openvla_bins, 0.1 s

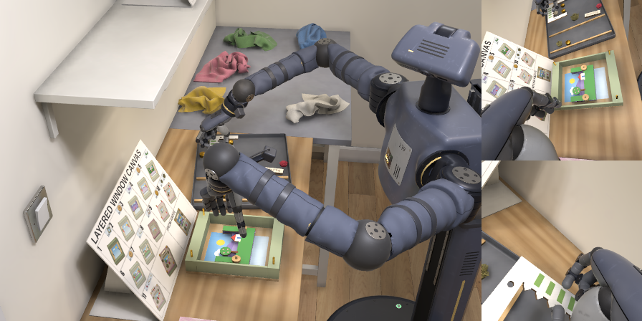R -90 -40 1876, 2 85 53, -100 4 -3, 14, tips 18 27 107, 17 65 108, 7 45 63, -10 43 56, -22 42 51. L -14 133 1275, 21 88 42, 30 35 -89, 96, tips 15 12 123, 21 -106 124, 4 -106 125, -13 -107 122, -28 -104 102. Base. Camera 1165, -2 -81 -59

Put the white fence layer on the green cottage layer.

130 130 119 128 116 119 0 128 128 128 128 128 128 128 128 128 128 128 128 128 128 128 128 128 128 128 128 128 255 128 128 128 128 128 128 128 128 128 128 128 128 128 128 128 128 128 128
